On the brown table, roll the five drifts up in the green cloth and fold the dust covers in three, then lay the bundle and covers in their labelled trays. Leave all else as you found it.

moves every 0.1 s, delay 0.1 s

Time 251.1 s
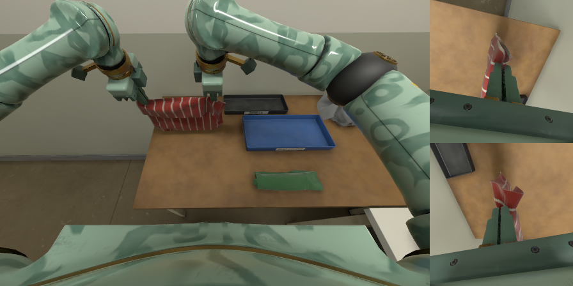C558 R502577343500597525499525403001e569541311 L447580343500597526501474597002e388546290 E500558

hold
hold
hold
L501499499
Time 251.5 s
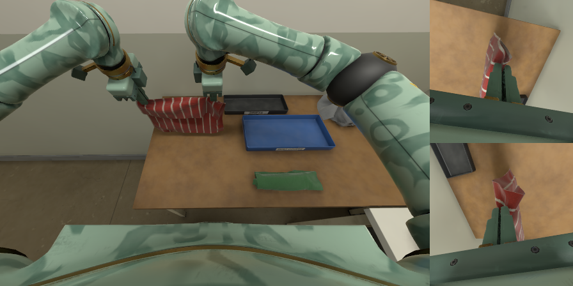C558 R502577343500597526499526403001e569541311 L447580343500597526501474597002e388546290 E500558

hold
L501500500
hold
hold
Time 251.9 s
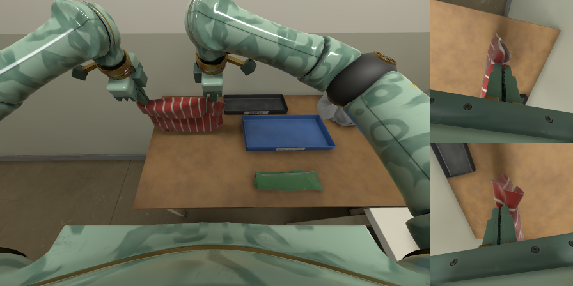C558 R502577343500597526499526403001e569541311 L447580343500597526501474597002e389546290 E500558

hold
hold
hold
hold
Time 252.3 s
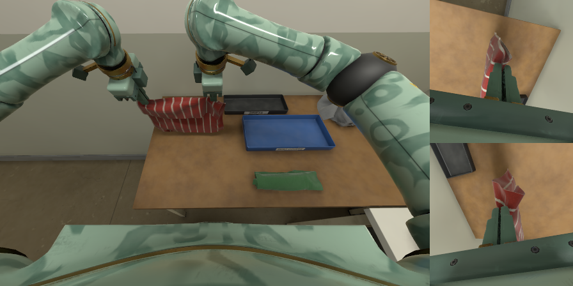C558 R502577343500597526499526403001e569541311 L448580343500597526501474597002e389546290 E500558

hold
hold
hold
R501501500 L500501500
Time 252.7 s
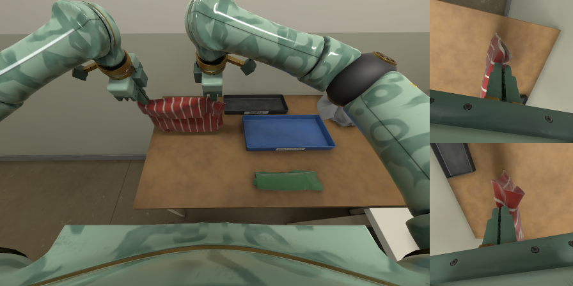C558 R502577343500597526499526403001e569541311 L447580343500597526501474597002e389546290 E500558

R502504502501500500500 L500504502501500500500
R503508505503500500500 L501508505503500500500
R503511508504500500500 L501512508504500500500
R504514511505500500500 L501514511505499500500e503517499
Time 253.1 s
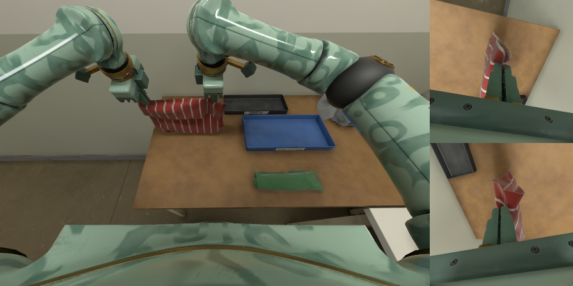C558 R502579344500596527499527404001e570543311 L448582344500596528501472596002e389548290 E500558

R504516513505500500500 L501516513505499500500
R503516514504500499500 L501516514504500500500
R502514515504500500500 L500515515504500500500
R502514515504499500500 L499514516504500500500
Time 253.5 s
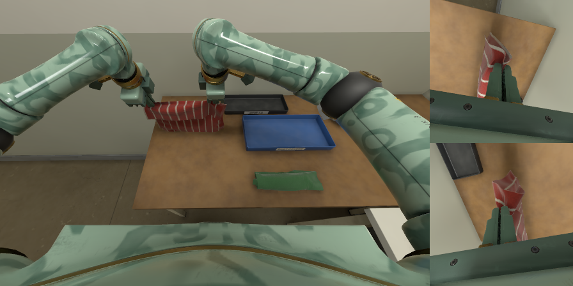C558 R504586350501594533499533406001e570549310 L448589350500594534500466594002e391554290 E500558

R502514516503500500500 L500513516503500500500
R501513517503500500500 L500513517503500500500
R501513517503500499500 L499514517503500500500
R501513517503500499500 L499513517503500500500
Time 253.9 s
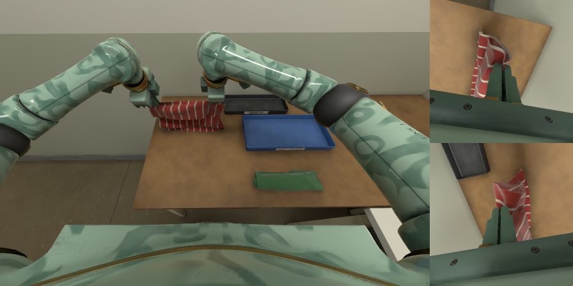C558 R504592357500593538499538407001e569555309 L448595357501593538500462593002e394559290 E500558

R500513517503500500500 L499512518503500501500
R501513517503500500500 L499512518504500501500
R501513517503500500500 L499512517
R501512518503500500500 L499512517503500500500
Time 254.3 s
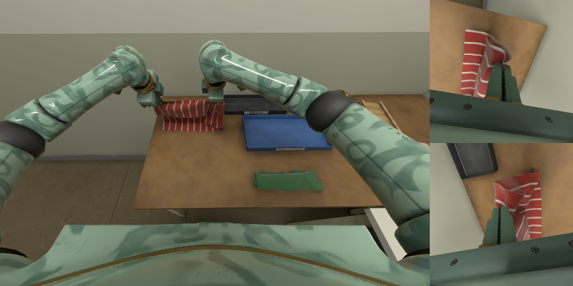C558 R504598365500591541500541409001e566558308 L448601365500591541500459591002e397563291 E500558

R501511518503500500500 L499511518503500500500
R501511518503500500500 L499511518503500500500
R501511518503500500500 L499511518
R501510516 L499509516502500501500
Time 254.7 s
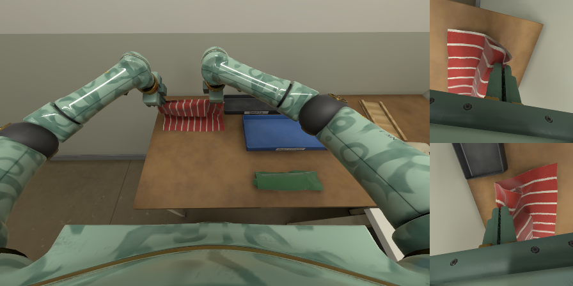C558 R504604373500590544500544410001e563560308 L448607373501590544500456590002e401566293 E500558

R501508513502500500500 L499507514502500501500
R501505509 L499505509502500500500
R501503506 L499502505
L499500502
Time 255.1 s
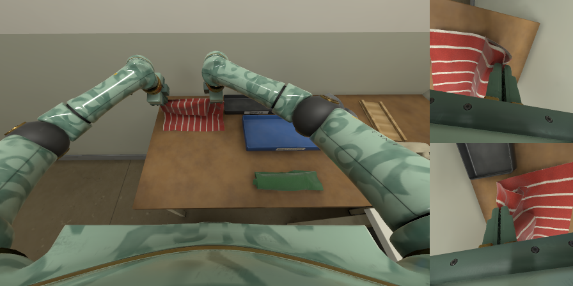C558 R504608379500589546500546411001e560561307 L449611379501589546500454589002e405567295 E500558

L499499501
R501499500
hold
hold
R501500500501501499500 L499500500
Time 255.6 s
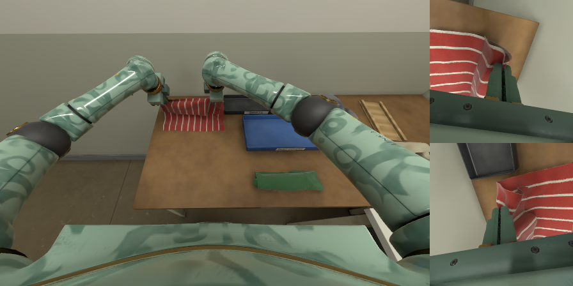C558 R504608380500589546500546411001e559561307 L449611380501588547500453588002e406567295 E500558

R501501499502501499500 L499502499501500501500
R500504499502500500500 L498504499502500501500
R500507498503500500500 L498506498503500501500
R501509496503500499500 L499508496503500500500
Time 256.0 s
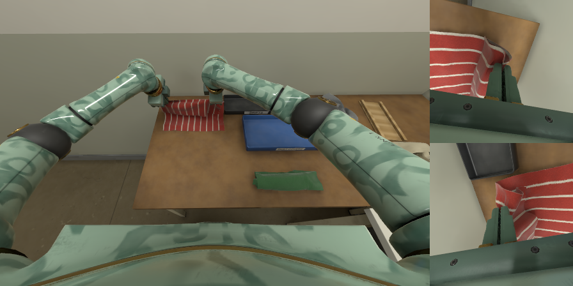C558 R504610380500587548500548413001e559561307 L448613380500587548501452587002e406568294 E500558

R501509494503500499500 L499509494503499500500
R501509492503501500500 L499508493503499501500
R501509491503501500500 L499508492502500501500
R501509491502500500500 L499507492502500500500
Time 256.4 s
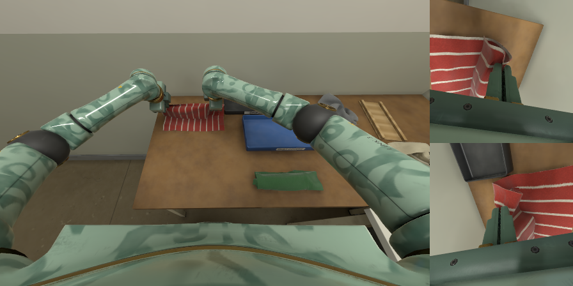C558 R504614377501585552499552415001e561565306 L448617378500585552501448585002e404571292 E500558

R501508491502500500500 L499506491502500500500
R501508490502500500500 L498506491502500500500
R500508490502500500500 L499506491503500500500
R500507490503500500500 L499506491
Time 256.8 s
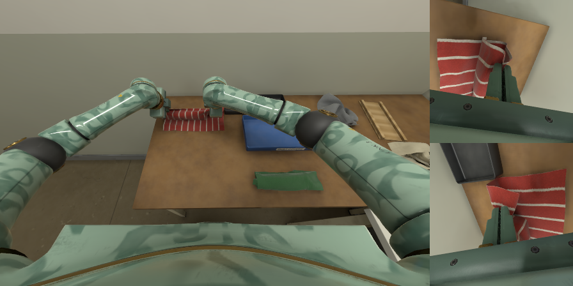C558 R504618373500584555500555416001e564568304 L448620374500584555500445584002e401573289 E500558

R501508490 L498506491502500500500
R501508491502500499500 L499507491503500500500
R501507490503500499500 L500506491503500501500
R501507490503501500500 L499506491502499501500
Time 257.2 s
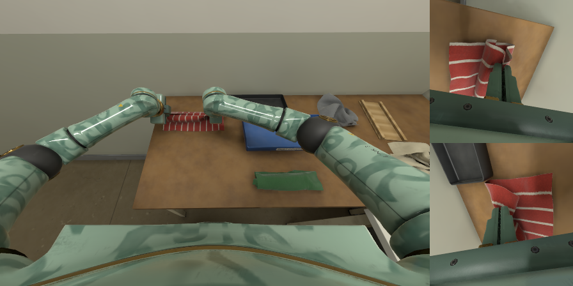C558 R504622369501581558500558419001e566572303 L448623370500581558501442581002e399575285 E500558

R501508490502501500500 L499506491502499500500
R500508490502500500500 L499507490503500500500
R500508490503500500500 L499507490
R501507490 L499506491502500500500
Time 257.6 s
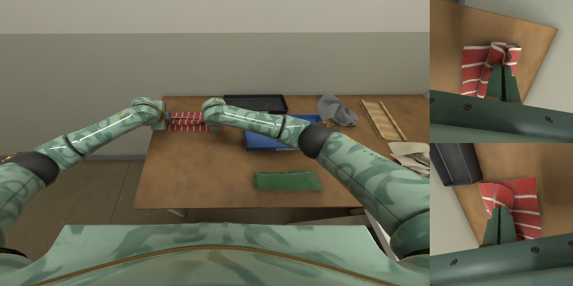C558 R504626365500579561499561421001e568575301 L448627366500579561500439579002e397577282 E500558

R501507490502500499500 L500506491502500500500
R501507490502500499500 L499506491502500500500
R500507489502500500500 L499506491502500500500
R500506490 L499505492502500501500
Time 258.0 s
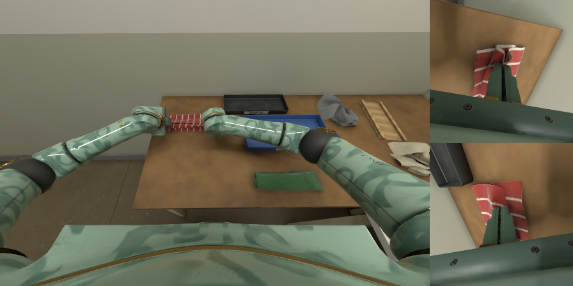C558 R504629360501577563500563423001e570578299 L448629362500578563500437578002e395579278 E500558

R501505492501500500500 L499504493
R501503495 L499502495501500500500
R501502497501500499500 L499501497
R501501498
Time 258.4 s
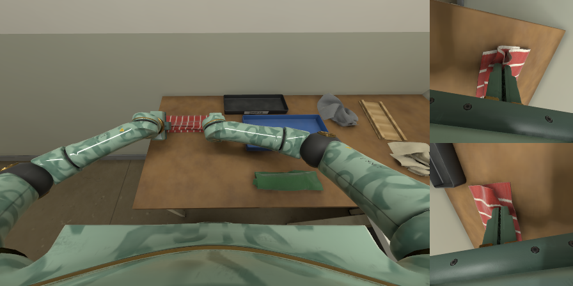C558 R504631357500576565499565424001e571580297 L448631360500576564501436576002e394580276 E500558

hold
L500500500
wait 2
R500500499 L499499498
R500500498501501500500 L499500497501499500500
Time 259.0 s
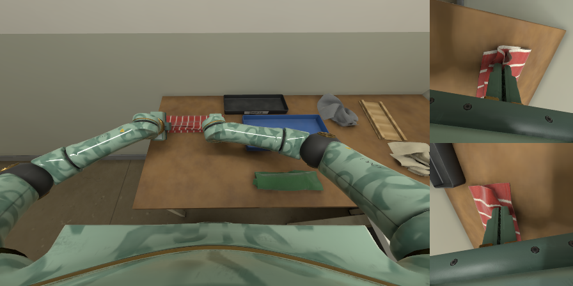C558 R504631357501576565500565424001e571581297 L448631360500576565501435576002e394581276 E500558

R500499496502501500500 L500500496502499500500
R500499494502500500510 L501499494503500500508
R500498495501500500509 L500497494
R499497495500500500505 L501497494501500500506
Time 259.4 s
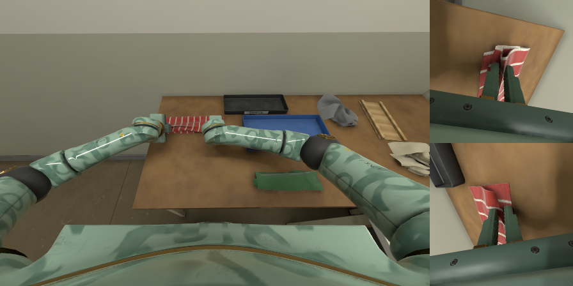C558 R504631355501575567499567425011e571581296 L448631358500574567500433574010e393581274 E500558

R499494493 L501495492499500500500
R500492489499500500500 L500492489
R500490486498500500500 L500489485498500500500
R501488484497500500505 L500488482497500500505
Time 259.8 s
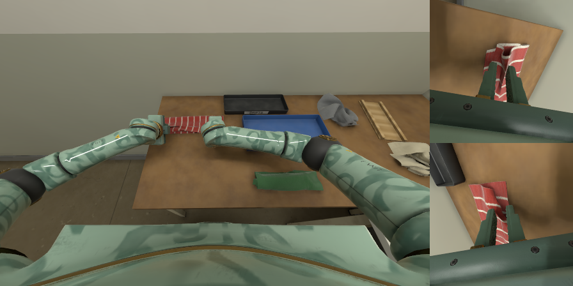C558 R504628352501575566499566425016e572582295 L448629354500575566500434575016e392581272 E500558

R502483483493500500500 L498483481493500500500
R502478482489500500504e502493504 L498478481489500500504
R503474482486501500500e500490507 L497474481486500500500
R503472482485501500504e499489508 L496472481485500500504
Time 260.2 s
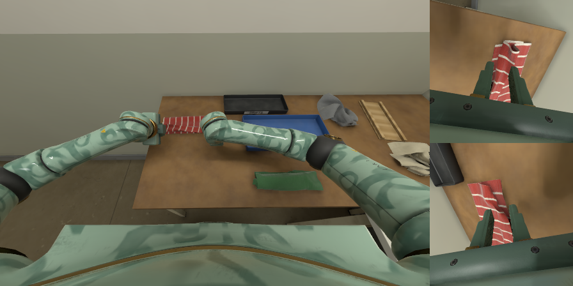C558 R505620344500583556499556417025e574582296 L447621345500583556500444583025e388577272 E500558

R503471483485500500500e498486510 L496471481485500500500
R503471483485500500500 L496471481485500500503
R503474484486500500500 L497474483486500500500
R503479487488500500504 L497478486488500501500
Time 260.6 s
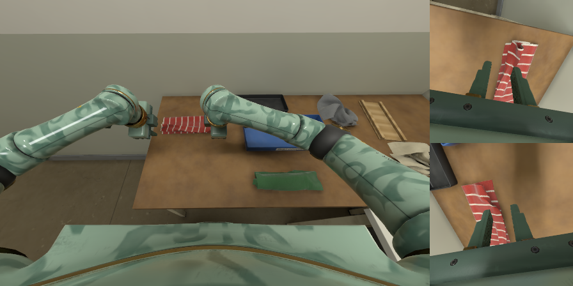C558 R506608336500593536499536407029e574576300 L445608337500593537500463593032e385568276 E500558

R502485491492501499500 L498485490491500500500
R501490494495501499500 L499491494494499500500
R500495497497500500500 L500495497
hold
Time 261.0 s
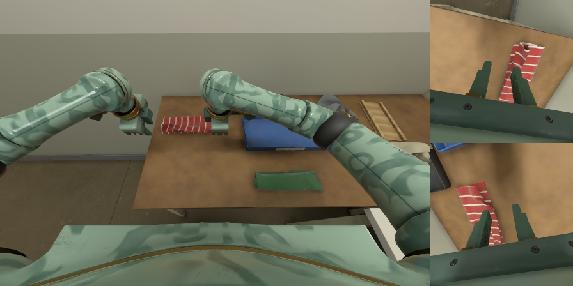C558 R507602333501597526499526403033e574568303 L445603333500597526500474597032e385562279 E500558

hold
hold
B500499500
B501493500
B503482500
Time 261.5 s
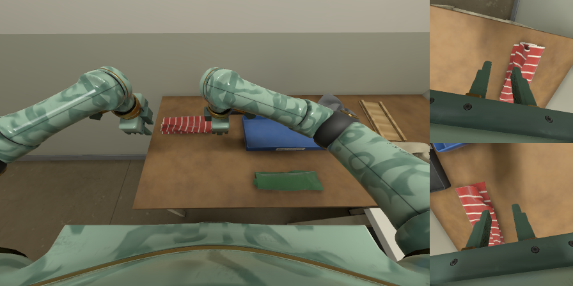C558 R507602333501597526499526403033e575568304 L445603333500597526500474597032e385562280 E500558

B505469499
L503499500 B506458499
B508449499
B509443499
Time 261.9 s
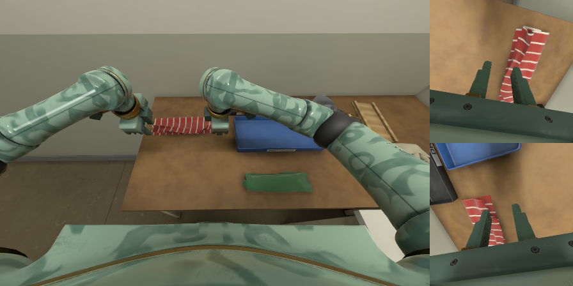C558 R507602333501597526499526403033e575568304 L445603333500597526500474597032e385562280 E500558

B509440499
B509440499
B509443499
B508450499
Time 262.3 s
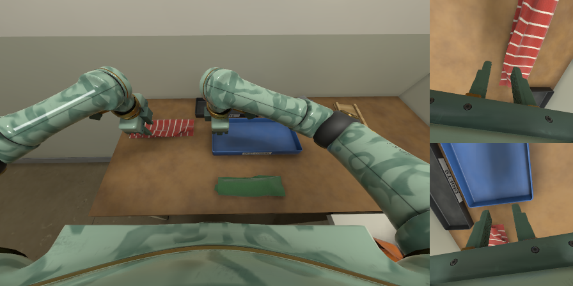C558 R507602333501597526499526403033e574568304 L445602333499597526500474597032e384562280 E500558

B506458500
B505468500
B503480500
hold
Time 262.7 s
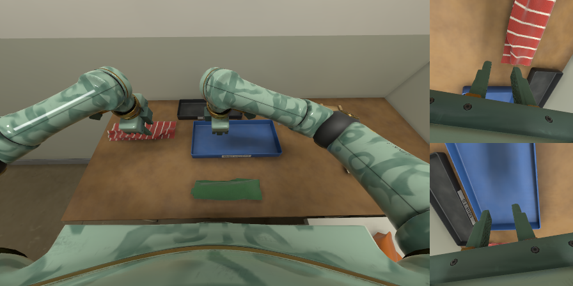C558 R507602333500597526499526403033e574568304 L444602333499597526500474597032e384562280 E500558

hold
hold
hold
hold
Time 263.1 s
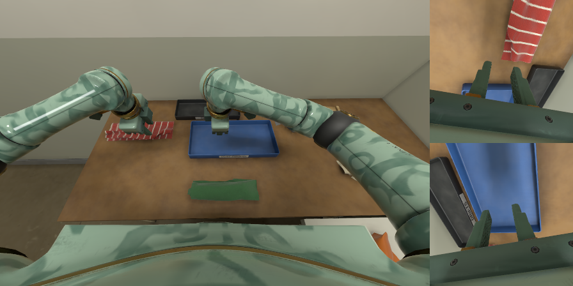C558 R507602333501597526499526403033e575568304 L445603333500597526500474597032e385562280 E500558

hold
hold
R503500501500502500500
R508500503499504501500
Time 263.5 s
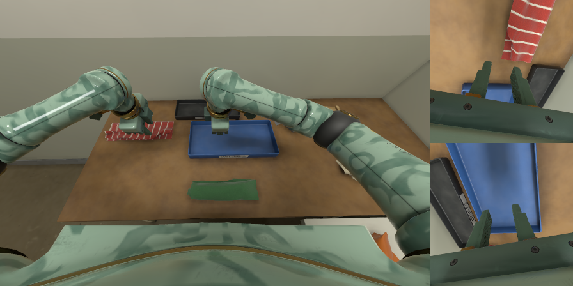C558 R507602333501597526499526403033e575568304 L445603333500597526500474597032e385562280 E500558

R515500506497507501500
R521500508496511501500
R527500511496514502500
R531500513496515502500
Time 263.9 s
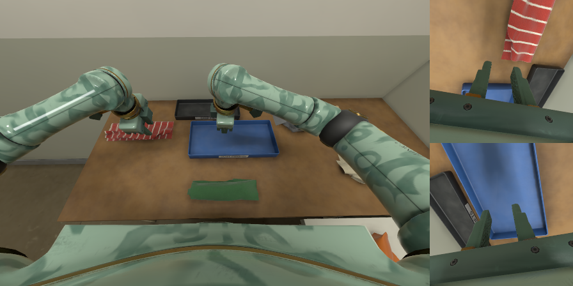C558 R513602335502598522488522403033e579567303 L445603333500597526500474597032e385562280 E500558

R532500513495516502500e519498495
R531501513495517502503
R531501513495516502500
R532500513495516502500
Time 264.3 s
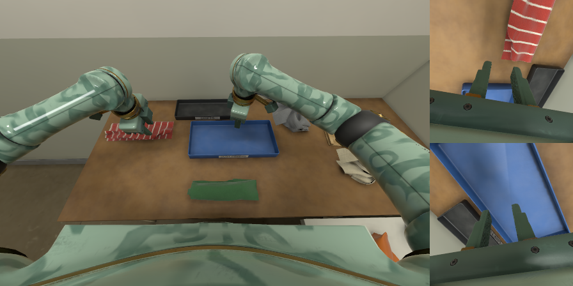C558 R527603341503599514464514408035e587565302 L445603333500597526500474597032e385562280 E500558

R532500513495517502500
R531501513495517502500
R531502513495516502500
R531503512496516502500
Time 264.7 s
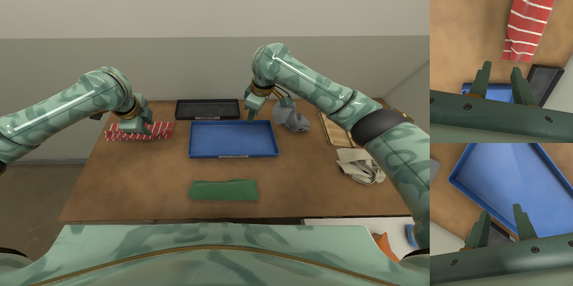C558 R541603347502600505441505419036e595563300 L445603333500597526500474597032e385562280 E500558

R529504512498516501500
R527505511499517500500e507502496
R526507511500517500500
R526508511500517500500
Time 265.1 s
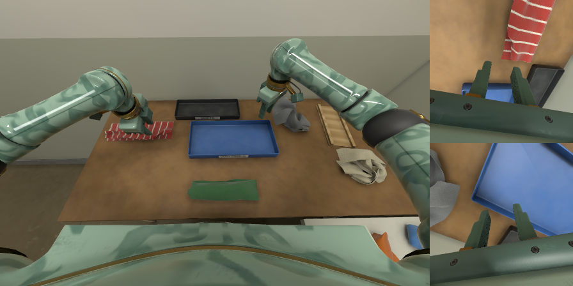C558 R554605353500600500423500437036e599562298 L445603333500597526500474597032e385562280 E500558

R526508511500517500500
R526509511501517499500
R525509511501517499500
R525509511500517500500
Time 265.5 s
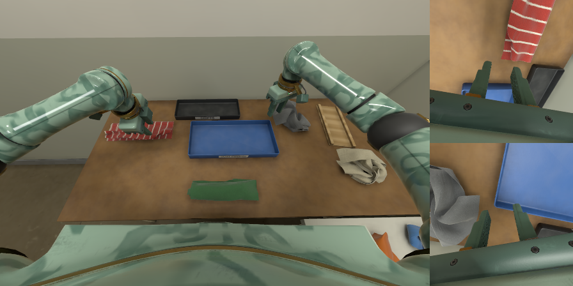C558 R566609358500600500409500459036e602562296 L445602333499597526500474597032e385562280 E500558

R526509511500517500500
R525508510501517500500
R522507509501515499500
R519506508501513499500
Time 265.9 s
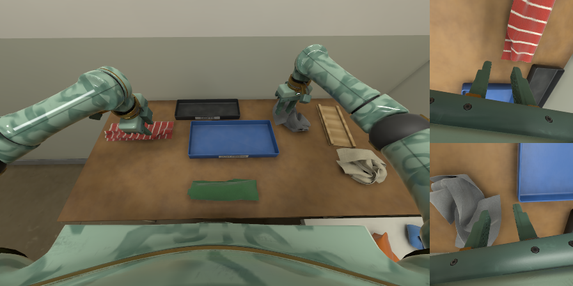C558 R577613363499600500401499485036e602562296 L445602333499597526500474597032e385562279 E500558

R512504506501509500500
R508502503500505500500
hold
hold
